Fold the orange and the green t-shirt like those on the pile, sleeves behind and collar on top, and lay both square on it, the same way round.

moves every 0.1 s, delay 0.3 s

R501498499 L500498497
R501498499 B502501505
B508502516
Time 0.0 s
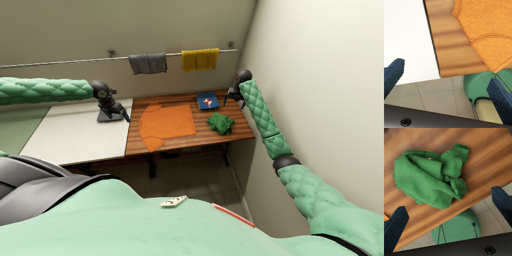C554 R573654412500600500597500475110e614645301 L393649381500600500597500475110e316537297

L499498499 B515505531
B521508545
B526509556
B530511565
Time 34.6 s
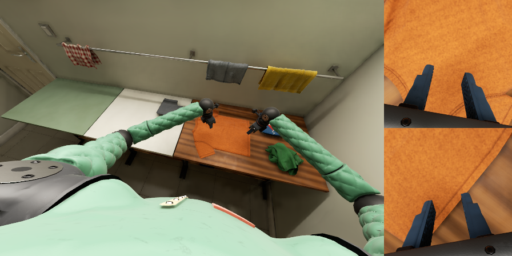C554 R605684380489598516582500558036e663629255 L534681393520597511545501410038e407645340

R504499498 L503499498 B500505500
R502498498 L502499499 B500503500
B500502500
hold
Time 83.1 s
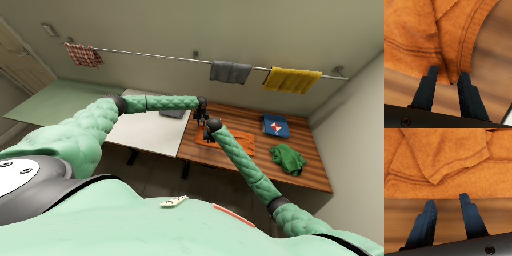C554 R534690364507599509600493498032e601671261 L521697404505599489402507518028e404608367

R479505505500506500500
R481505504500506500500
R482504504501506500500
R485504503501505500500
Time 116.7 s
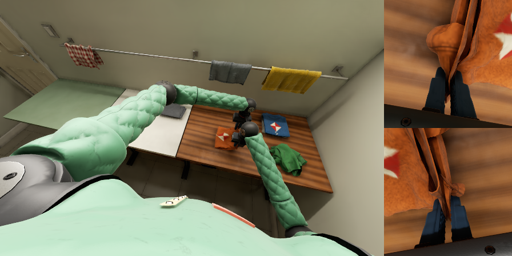C554 R575688356498599511597505477009e613671235 L583688390493599491403495523008e467596377

R502478499499493498500e519488517 L494478501499493499500
R503478500500493498500e531481518 L494479502500493499500
R503479500500493499500e536477519 L495479501500493498500
R503481500500492499500e535476519 L494480501500492498500
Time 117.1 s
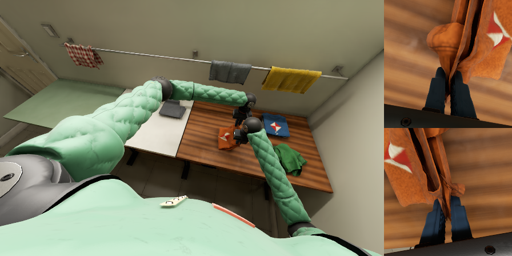C554 R576679356499599511599503484009e616669239 L582679390496599490401498516008e462592379

R504482500500491499500e534474519 L494482501500491499500
R505482501499491499500e534472518 L494482500500491499500
R506482502500489498500e534470519 L493482500500489498500
R507482504500487498500e534468518 L492482501500487498500
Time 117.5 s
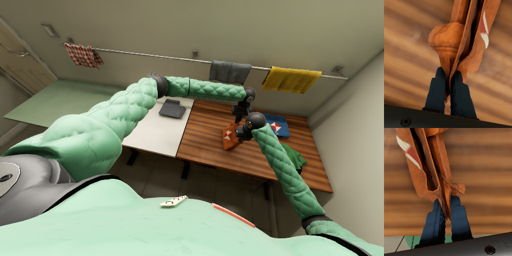C554 R578671356500599511600500495009e631660245 L579671391500599490400500505008e457589381

R508483504500486499500e532467517 L493483501500487498500
R510481505500486499500e531465516 L493481502500486498500
R511483505500486499500e523472513 L493483501500485499500
R511483506501485499500 L493484500501485499500
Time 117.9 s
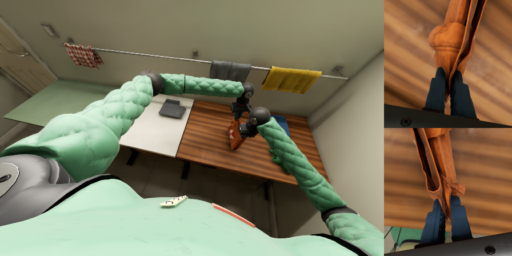C554 R581664357501599511599497511009e646648251 L577664391504599490401502489008e451587382

R509485505501486499500 L493485500501486498500
R508486505501487498500 L494486501500487498500
R507488504500488498500 L495488501500489499500
R506490504500491499500 L495491500500491499500
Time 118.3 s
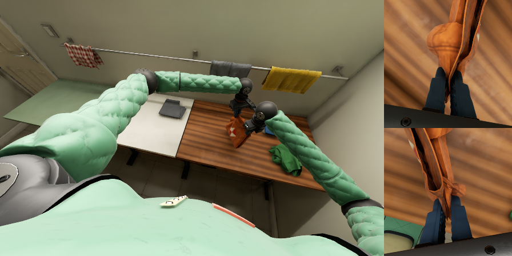C554 R586657360500599512595496532009e657635255 L574657392508599492405505468008e445585382

R505493503500493499500 L496493500500493499500
R503495501500496499500 L498495499500496500500
L499496499501498500500
R500498499501499500500
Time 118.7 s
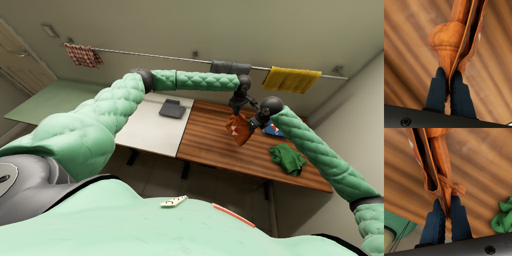C554 R589652362500599512588494548009e661630257 L573652393511599494412507453008e441584383

hold
hold
hold
hold
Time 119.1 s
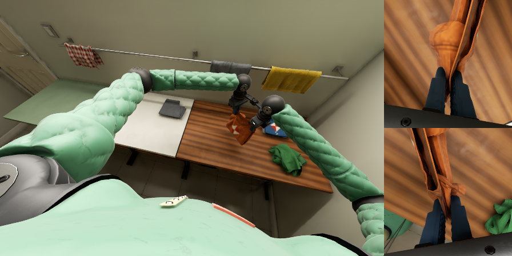C554 R591651362501599513586493551009e661629256 L572651393511599495414507449008e440584383

hold
hold
hold
hold
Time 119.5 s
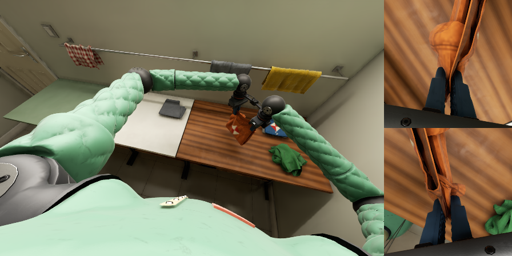C554 R591652362500599513586493551009e662629256 L572651393511599495414507449008e440584383

hold
hold
hold
hold
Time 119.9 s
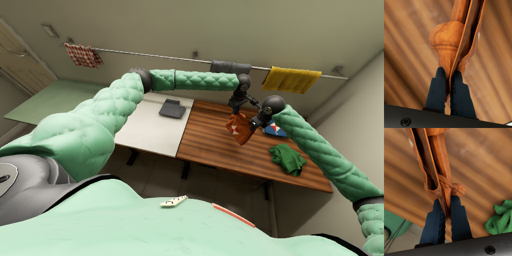C554 R591651362500599513586493551009e661629256 L572651393511599495414507449008e440584383

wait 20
R498498500 L498498499
R496498500 L496498500500499500500 B501500498
R494498500500499500500 L493498500 B501501496
R493499501500498500500 L491499501500498500500 B502501493
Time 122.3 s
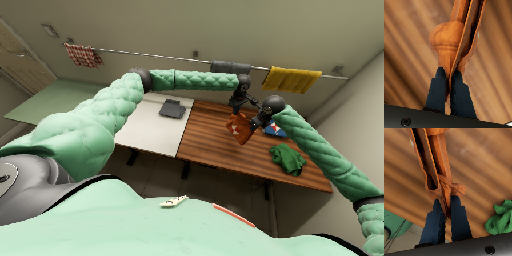C554 R591652362500599513586493551009e661629256 L572651393511599495414507449008e441584383

R490499502 L488499501 B502501491
R489499503500498500500 L486498502500498500500 B503501489
R487498503500497499500 L484498502500497500500 B504501487
R484498504500496499500 L482498501500496500500 B504502485
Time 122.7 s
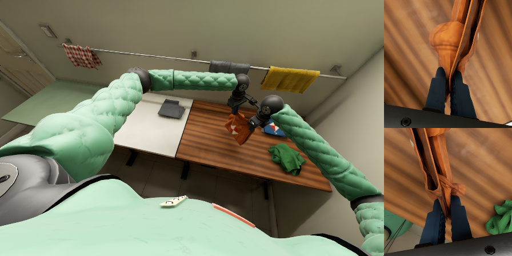C554 R589651363500599513585493552009e661630258 L570651393512599495415507448008e438584383

R483499504500496500500 L479499502500496500500 B504502484
R481498504500496500500 L477498502500496500500 B505502481
R480498504500496500500 L476498501500496500500e483497499 B506502480
R479499504500496500500 L475499501500496500500e481498498 B506502479
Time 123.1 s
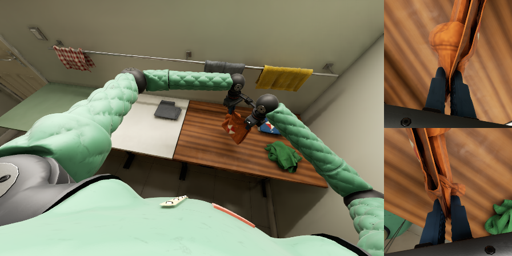C554 R584652365500599513583493555009e658631262 L564651394512599495417507445008e432584382

R478499504500496500500 L474499502500496500500 B506502478
R477498503500495500500 L473499500500496500500 B507503477
R477498503500495500500 L472498500500495500500 B507503477
R475498504500495500500 L470498500500495500500 B507503476
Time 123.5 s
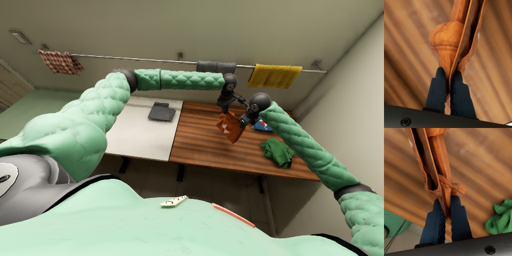C554 R576651367499599513580493560009e654633268 L554651396512599496420507440008e423583382

R476498503500495500500 L471498499500495500500 B506502477
R476499502500495500500 L472498498500495500500 B507502476
R477499501500495500500 L473499498500495501500 B507503477
R478499501500495500500 L474499498500496501500e480499494 B506503478
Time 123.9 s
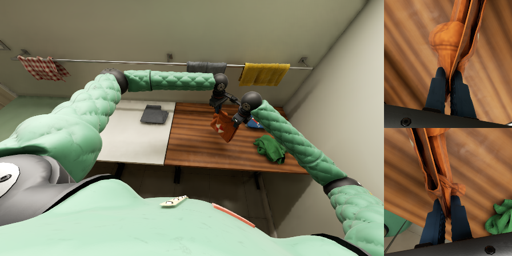C554 R566651369498599513576493565009e649635274 L543651396513599497424508435008e412583379

R479499501500496499500 L474499498499496500500e480498494 B506502478
R480498501500496500500 L476499497500496500500e482498494 B506502479
R482498500500496500500 L479499497500496500500 B505502481
R483498499500496500500 L480498496500496500500 B505502482
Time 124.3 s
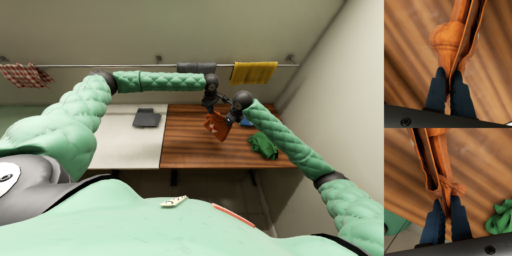C554 R556651370497599512571493570009e643637280 L532651396512599498429507430008e401582376

R484498499500497500500 L482498496500497500500 B505502484
R487498500500497500500 L484498497500497500500 B504502486
R489499499500497500500 L487499497500497500500 B503501488
R490499498 L489498497 B503501490
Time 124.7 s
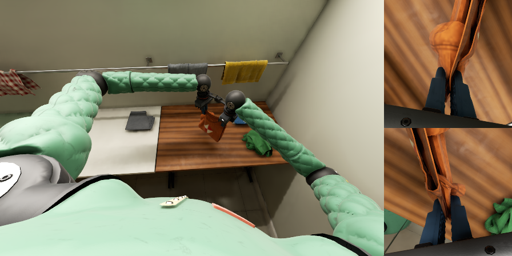C554 R548651371497599512567493574009e639638285 L522651395513599498433507426008e392581373

R493499498500498500500 L492498497500498501500 B502501492
R496499499 L495498498 B501500495
L498499498 B501500497
R500498498
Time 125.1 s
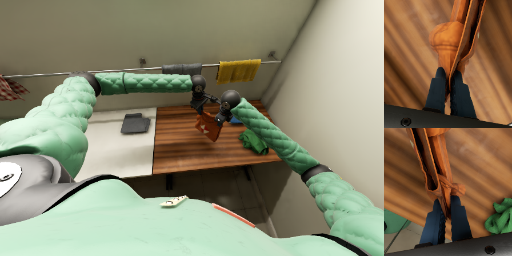C554 R543651371496599512564493576009e636639288 L516651394513599499436507424008e386581371

hold
L500498499
hold
hold
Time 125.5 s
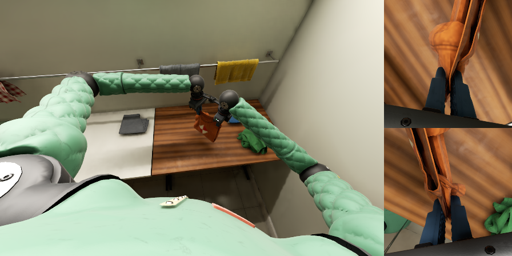C554 R542651371496599512563493577009e635639289 L514651394512599499437507423008e385581370

R501499499
hold
hold
hold
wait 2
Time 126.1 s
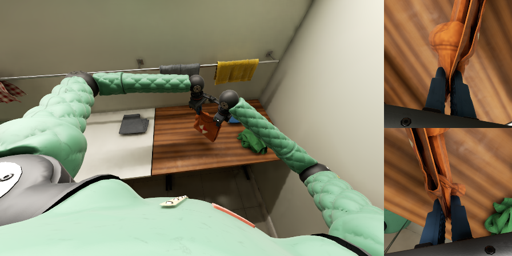C554 R542651371496599512563493577009e635639289 L514651394512599499437507423008e385581370

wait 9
R503498501501499500500e504494504 L503498499501499500500
R506498503501497500500e511486506 L505498500501497500500
R511499507502495499500e517479507 L509499502502495500500
R516499511502493499500e517481505 L513499503503493499500
R520499514503491500500e516485501 L516499504503491499500
R522498517504489499500 L519498504504489499500
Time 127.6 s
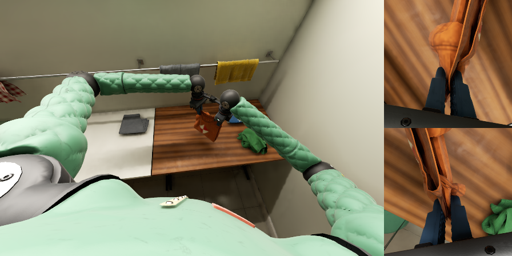C554 R544651373497599513561492579009e638636289 L516651394512599500439508421008e386581370

R525498519505487499500 L522498505505488498500
R528498522505487499500 L523498506505487498500
R529498522505486498500 L524499507505486498500
R530498524506485498500 L525499507506485498500
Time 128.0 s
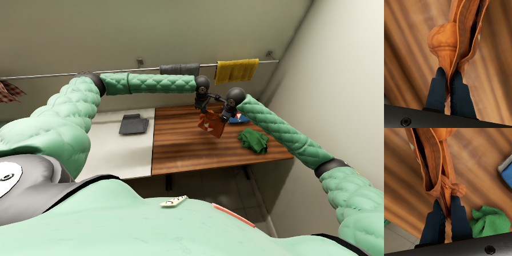C554 R552651380496598517549487586009e645629289 L523651396514599507451513414008e391582372

R530498524506486499500 L525499507506485498500
R531498524506485499500e508494494 L525498507506485498500
R530498523506485498500e506497494 L524498507506486499500
R527499522506487498500 L523498506505487499500
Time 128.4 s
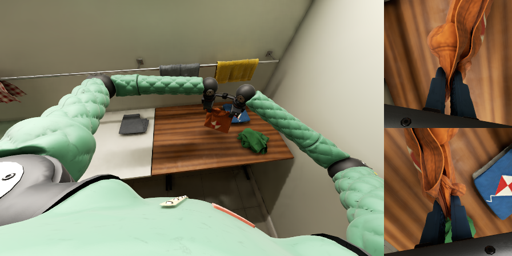C554 R565651390494597523530480593009e652622287 L533651400514597517470521407008e399586375

R525498521505488498500 L521499506505487498500
R523498519504489499500 L519498506505488498500
R519498516504490499500 L515498505504490499500e523503504
R514498512504492499500 L512498503503492499500
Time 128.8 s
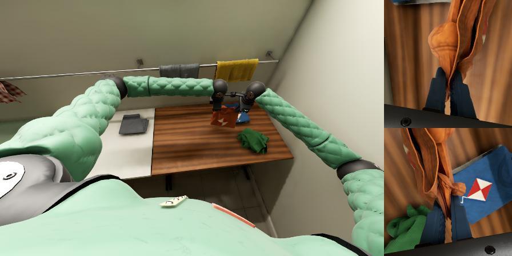C554 R577651400491595529509471595009e656619284 L543651403511596527490528405008e410589377

R510498508503494499500 L508498502502495499500
R506498505502496499500 L504499501501497499500
L501498500501498499500
R499498500
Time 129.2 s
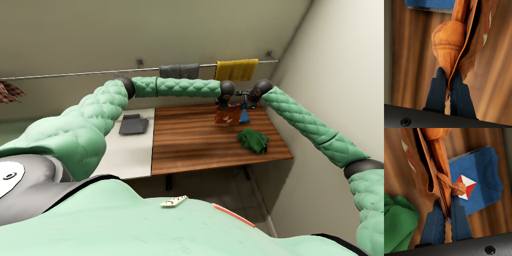C554 R585652407487594533496467594009e659615283 L550651405508594534504533406008e419590378

hold
hold
hold
hold
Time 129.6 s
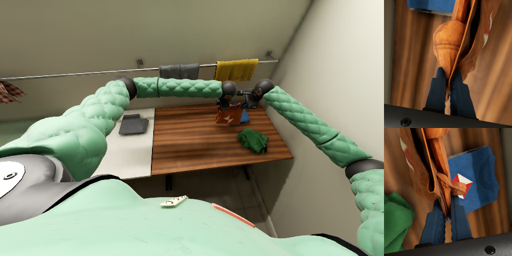C554 R587651408487593533494466594009e660614283 L551651406508593535506534406008e421591379

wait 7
Re490512503
Re482525501
Re476532500
Re473533500
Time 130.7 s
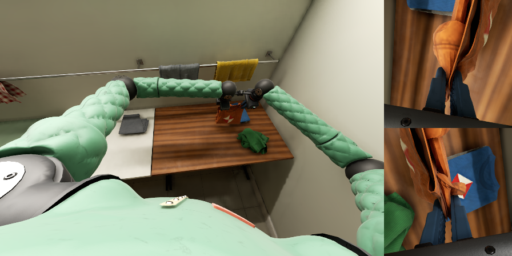C554 R587651408487593533494466594009e660614283 L551651406508593535506534406008e421591379

Re472532500
Re469533500
Re468531501
Re467529502
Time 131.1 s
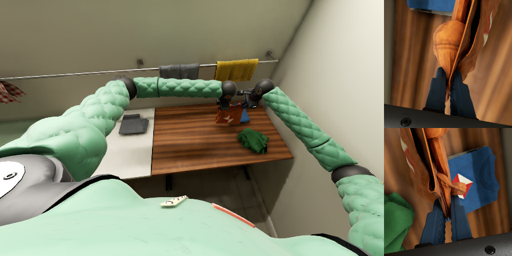C554 R587651408487593533494466594009e652626281 L551651406508593535506534406008e421591379

Re466528503
Re470522504
hold
hold
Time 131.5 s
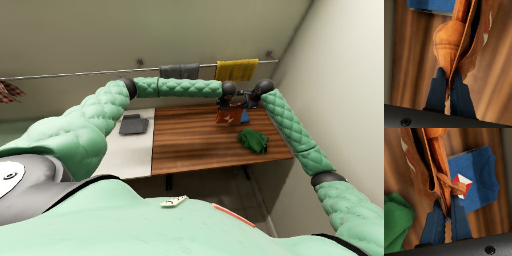C554 R587651408487593533494466594009e640640279 L551651406508593535506534406008e421591379

L499499499
hold
hold
hold
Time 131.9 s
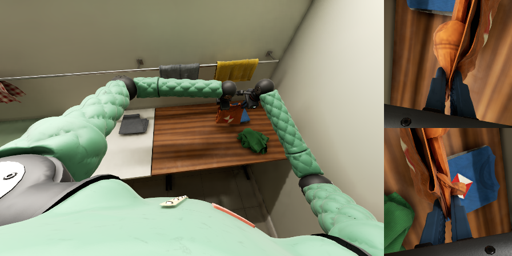C554 R587651408487593533494466594009e634646279 L552651406508593535506534406008e421591379

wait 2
R503499500 L503499500
R508500502 L508499502
R515500504499499500500 L515500503499499500500
R521501506 L521501505
R527502508 L526503506500499500500
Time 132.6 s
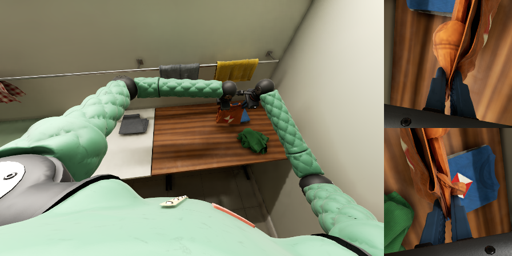C554 R588651408487593533494466594009e634645279 L553651406508593535506534406008e422591379

R528502508499499499500 L528503507500499500500
R529502508499498499500e503492507 L529502507499498500500
R528502508 L528501507
R526501508500499500500 L526501506499499499500
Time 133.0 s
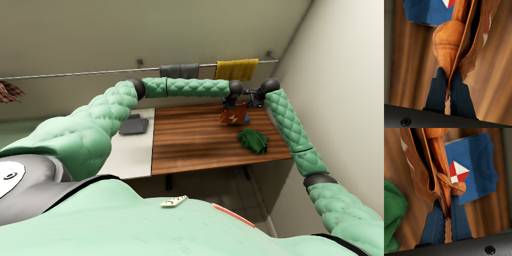C554 R598653412487594532493467594009e637643278 L563653409508594534507533406008e431592379

R522501507499499500500 L522501505e528501500
R516500505 L515501504
R510499502500499499500 L510499502500499500500
R504498500
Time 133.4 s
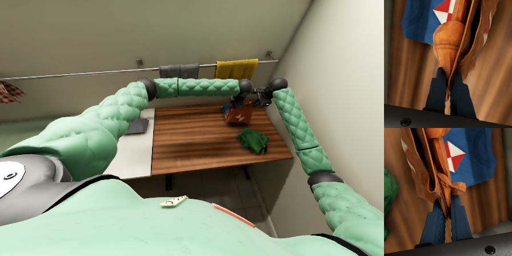C554 R610655415486594530491468594009e639640279 L574655412507595532509531405008e444594379

L500498499
hold
hold
hold
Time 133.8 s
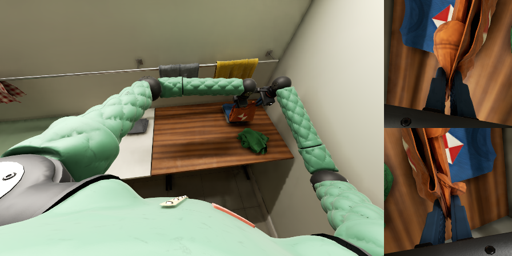C554 R614655416486594530490469594009e641638280 L578655413507595532510531405008e449593379

hold
hold
L499498499
hold
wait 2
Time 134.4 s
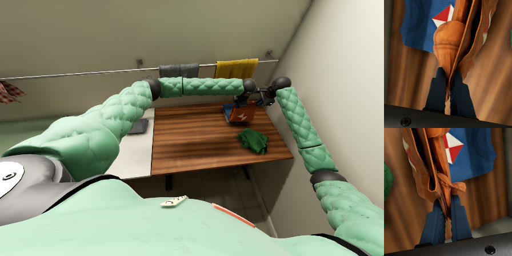C554 R614655416486595530490469594009e641638280 L579655413507595532510531405008e449593379

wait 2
R499500498 L499500498
R499501497 L499501496
R499503495 L499503495
R500504494500500500500 L499504494
R500505495 L499505494
R499504497 L499505496
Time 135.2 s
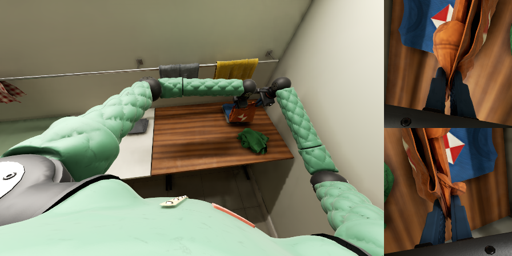C554 R614656416486594530490469594009e641638279 L579656412507595532510531405008e449593379

R499504501 L499505501
R498503506 L498504506
R497503512 L497503512
R496503516501500500500 L496503516501500500500
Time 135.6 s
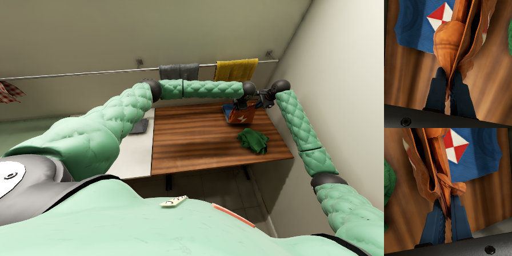C554 R614659414486595530490469595009e641640277 L579659411507595532510531405008e449595379

R496503519502500500500 L496503518
R497503518 L497504518501500499500
R497505518 L497505518502500499500
R497507518 L496507518
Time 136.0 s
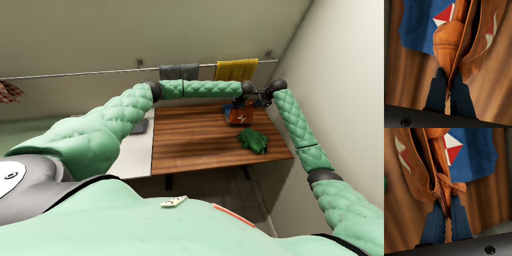C554 R613661420486594530491468594009e639639281 L578661417507594532509532406008e450595378

R497509519502500499500 L496509519e512501499
R497510519 L496511519501500500500
R496511518 L497512518
R497512517501500500500 L497513516501499500500
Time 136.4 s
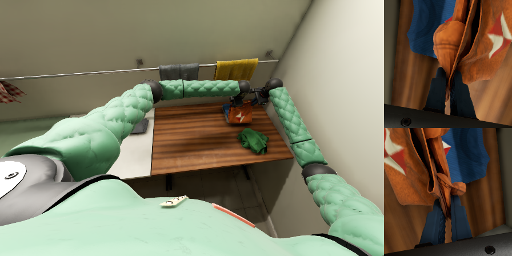C554 R613664428486594531491467594009e635638287 L577664425507594534509533406008e450596378

R497513515 L497512516
R497514514 L497513515501500500500
R498514514 L497514514
R497515513 L497515512
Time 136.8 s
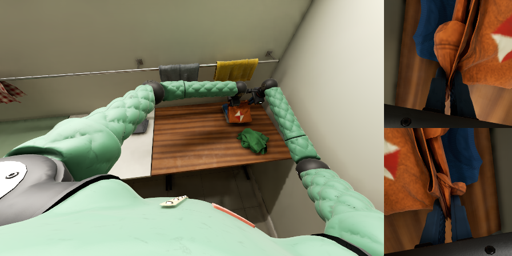C554 R612671437486594532491466594009e631637292 L577671433507594535510534406008e452597377

R497515511 L497516511
R498515509 L497515509
R498513507 L498513507
R498513506 L499513506
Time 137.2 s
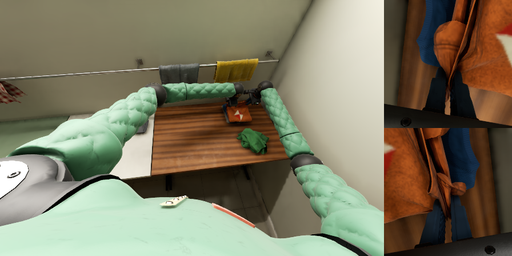C554 R611678443486594533491466594009e627637297 L576678439507593535509534407008e455599376

R499512505 L498513505499500500500
R499513505 L498514505e517506494
R498512504499500500500 L498513504e517505495
R498510503 L498510503
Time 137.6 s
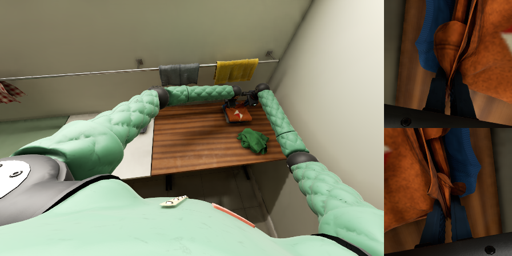C554 R611685446486594533491466594009e623637300 L576685443507594535509534406008e458602374

R498507502 L498507501
R499504501500499499500 L499504501
L499501500499500500500
hold
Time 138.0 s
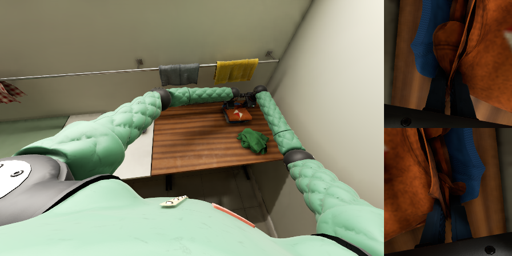C554 R611691448486594532491467594009e620636303 L575691445507594534509533406008e460604373

R499499499
R499499499
hold
hold
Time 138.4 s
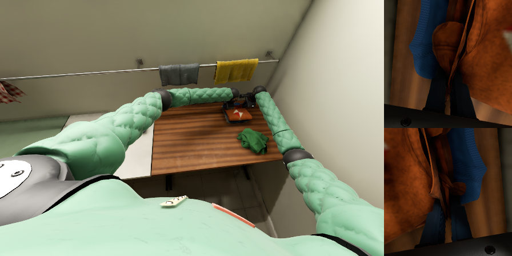C554 R611692449486594531490467594009e620636304 L575692445507594533509532406008e461605373

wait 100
Re491499511 Le510504498
R499497499e492502511 Le509506499
R499497499500500500500e495503510 L499498499e508508499
Re497504510 L499497499e507510500
Re497507510 Le506511501
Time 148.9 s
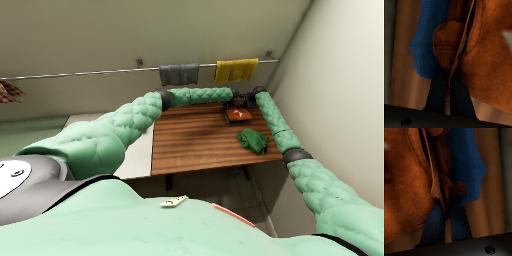C554 R611691449486594531490467594009e620636304 L575691445507594533509532406008e461604373

Re497509510 Le506512501
Re498510510 Le506513502
Re498511511 Le505514502
Re498511511 Le505514502
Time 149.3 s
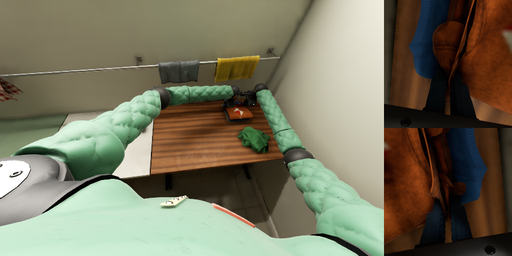C554 R611686449486594531490467594009e621636304 L575686445507594533509532406008e460602374

Re498511511 Le505514502
Re498511511 Le506514502
Re498511510 Le506514502
Re498511510 Le506514502
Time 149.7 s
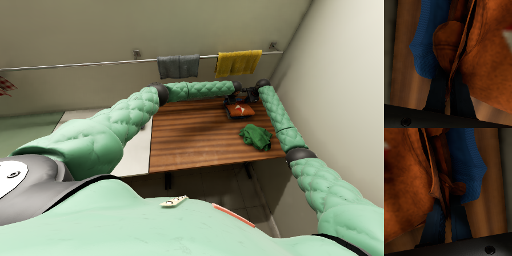C554 R611678449486594531490467594009e623634304 L575678445507594533509532406008e458598376

Re498511510 Le506514502
R499499499e498511510 Le506514502
Re497509510 Le506513501
Re497506510 Le507511500
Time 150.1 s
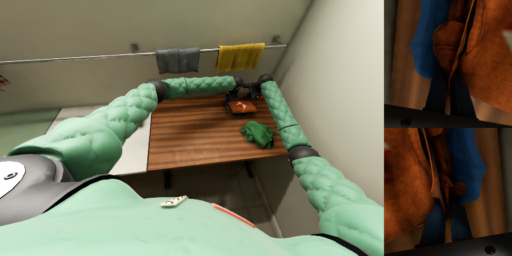C554 R611669449486594531490467594009e624632305 L576669445507594533509532406008e456594378

Re496504509 L499499499e507509500
Le508508499
L499499499
hold
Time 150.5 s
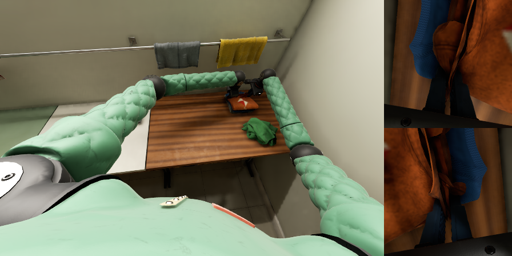C554 R611662449486594531490467594009e626630306 L576661445507594533509532406008e455591379

hold
hold
hold
hold
